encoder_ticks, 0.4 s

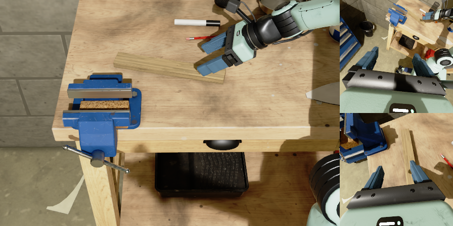R joints -3 -21 -69 118 51 36 73, 174 -562 104, 77 -14 -62, -18 -98 0, 72. L joints -40 -17 -19 105 20 64 118, 272 71 308, 20 -77 -61, -95 -30 7, 94. Torso joints 285. Camera 264 297 864, 0 -67 -75, -100 1 0
2014,1804,1262,3389,2630,2454,2879,72,1590,1855,1830,3242,2273,2774,3396,94,285

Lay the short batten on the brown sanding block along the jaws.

1797,1805,1008,3320,2629,2446,2852,81,1590,1856,1831,3239,2273,2776,3397,94,285
